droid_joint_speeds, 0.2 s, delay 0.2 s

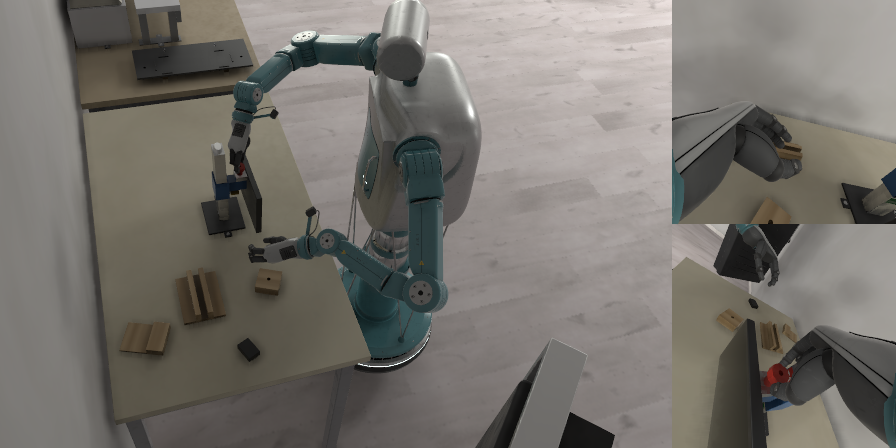R joints 69 39 -76 94 87 -46 -23, 505 -75 215, 5 14 -99, 35 92 15, 13, tips 11 28 124, 16 65 125, 7 45 62. L joints -2 62 -25 131 -3 -41 128, 449 237 223, 48 -67 -57, -81 -58 0, 30, tips 16 -24 124, 21 -70 125, 4 -69 125. Torso joints 351. Base. Camera 465 1312 1596, -13 -63 -76, -99 10 9

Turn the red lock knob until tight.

[-0.04, 0.02, 0.01, 0.13, -0.41, -0.03, 0.52, 1.00, 0.007, 0.001, -0.002, 0.002, 0.005, 0.006, 0.000, 0.000, 0.000, 0.00, 0.00, 0.00, 0.00, 0.00, 0.00, 0.00, 0.68, 0.000, 0.000, 0.000, 0.000, 0.000, 0.000, 0.000, 0.000, 0.000, 0.000, 0.000, 0.000, 0.00]
